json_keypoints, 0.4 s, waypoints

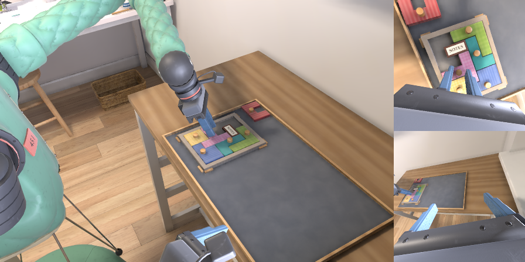R 433 -571 1000, 80 28 -52, 30 -95 -6, 110. L 598 -62 811, 31 -18 -94, -49 -87 0, 28. Camera 297 -813 1460, 25 74 -63, 91 -40 -9
{"right": {"points": [336.5, -604.7, 1062.8, 413.5, -508.8, 1003.8, 452.5, -632.6, 996.5]}, "left": {"points": [561.0, -41.4, 922.8, 586.2, -83.3, 810.6, 609.5, -41.6, 810.4]}}

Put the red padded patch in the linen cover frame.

{"right": {"points": [336.1, -604.8, 1063.0, 413.1, -508.8, 1004.0, 452.1, -632.6, 996.7]}, "left": {"points": [597.2, -38.8, 952.7, 630.1, -74.6, 840.4, 644.6, -29.0, 840.3]}}
